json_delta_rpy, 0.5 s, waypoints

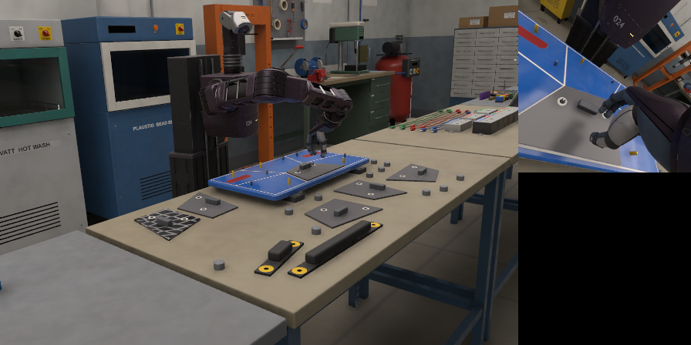R 391 -53 99, 1 0 -100, -86 51 -1, 34, tips 13 16 105, 20 62 105, 5 63 105, -8 33 54, -18 33 49. Base. Camera 914 -1568 468, -43 87 -26, 90 43 -3

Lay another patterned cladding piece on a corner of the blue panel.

{"arm": {"position": {"x": 88.7, "y": -14.5, "z": -0.5}, "rotation": {"roll": -0.1, "pitch": 0.3, "yaw": -33.0}, "thumb": {"thumb_x": 0.3, "thumb_y": -0.6, "thumb_z": 0.0}, "index": {"index_x": 0.0, "index_y": 0.3, "index_z": -0.3}, "middle": {"middle_x": 0.0, "middle_y": 0.3, "middle_z": -0.1}, "ring": {"ring_x": 0.0, "ring_y": 0.9, "ring_z": 0.9}, "little": {"little_x": 0.3, "little_y": 0.0, "little_z": 0.0}}}
